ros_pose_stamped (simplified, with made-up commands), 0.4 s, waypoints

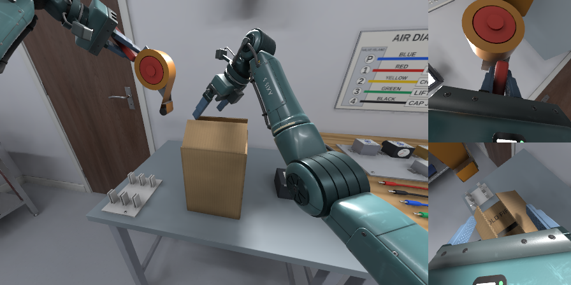R 587 127 358, 26 60 -76, 91 -42 -2, 110. L 597 363 517, 77 -39 -50, 0 79 -62, 22. Base. Head 11 26. Camera 120 18 481, 88 18 -44, 20 -98 0
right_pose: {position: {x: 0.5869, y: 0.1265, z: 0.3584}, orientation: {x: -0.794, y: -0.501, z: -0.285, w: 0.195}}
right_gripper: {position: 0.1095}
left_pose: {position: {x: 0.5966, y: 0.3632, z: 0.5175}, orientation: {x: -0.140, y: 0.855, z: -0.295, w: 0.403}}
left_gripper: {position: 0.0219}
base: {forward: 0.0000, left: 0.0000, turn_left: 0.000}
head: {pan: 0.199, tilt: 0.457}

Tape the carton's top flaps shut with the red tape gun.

right_pose: {position: {x: 0.5864, y: 0.1243, z: 0.3386}, orientation: {x: -0.794, y: -0.501, z: -0.285, w: 0.194}}
left_pose: {position: {x: 0.5960, y: 0.3629, z: 0.5191}, orientation: {x: -0.141, y: 0.853, z: -0.299, w: 0.404}}
left_gripper: {position: 0.0000}
base: {forward: 0.0002, left: 0.0001, turn_left: 0.000}
